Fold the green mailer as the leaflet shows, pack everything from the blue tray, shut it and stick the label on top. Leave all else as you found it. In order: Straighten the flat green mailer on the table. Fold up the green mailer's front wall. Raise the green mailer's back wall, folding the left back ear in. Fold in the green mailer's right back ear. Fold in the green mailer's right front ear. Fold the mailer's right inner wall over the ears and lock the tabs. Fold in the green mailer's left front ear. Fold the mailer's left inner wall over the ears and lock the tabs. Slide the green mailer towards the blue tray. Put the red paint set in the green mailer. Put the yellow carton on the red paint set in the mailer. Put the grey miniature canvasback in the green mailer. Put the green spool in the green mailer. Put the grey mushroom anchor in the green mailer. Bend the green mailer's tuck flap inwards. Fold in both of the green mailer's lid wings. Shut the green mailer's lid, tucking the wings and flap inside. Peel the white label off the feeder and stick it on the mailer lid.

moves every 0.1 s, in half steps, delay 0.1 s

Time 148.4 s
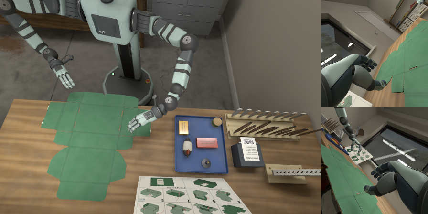C566 R398693367545568442541427445030t513519604i518561605m503562605r490564602e338626424 L484688308451582469574557536048t513490604i518430605m503429605r490429602e545642394

R538538534486484488500e468598497 L500498510498514501500
R539550506488488487500e484610485
R538556494488490487500e494610485 L498500501
R537556493488492487500e505608486
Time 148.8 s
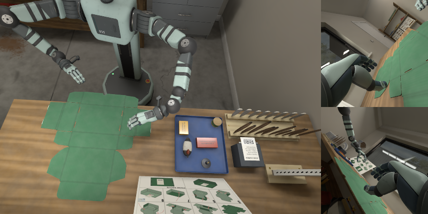C566 R407700375557558442540419458033t513517604i518562605m503562605r490563602e330646425 L484688310447581474577558526050t513491604i518430605m503429605r490429602e544644392

R537556493488492487500e514608489
R536552491487492489500e520596493
R522532496492496493500e515558497
hold
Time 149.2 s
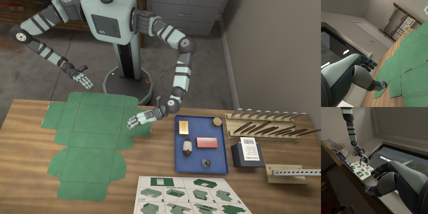C566 R416712372566547441535412469033t512517604i518562605m503563605r490563602e333669422 L483688309447581474577558526050t513491604i518430605m503429605r490429602e544643392

hold
hold
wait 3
R500498503 L500496503
hold
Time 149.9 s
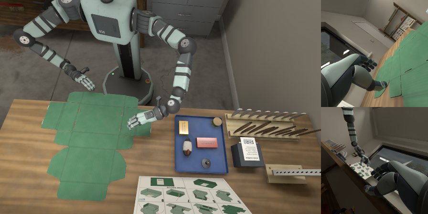C566 R416714372566546441534411469033t512517604i518562605m503563605r490563602e333671422 L483688309447581474577558526050t513491604i518430605m503429605r490429602e544643392

hold
hold
R520500480494504495500t500503500i500496500m500496500r500496500
R539504459490510490500t500504500i500495500m500495500r500495500e533556483
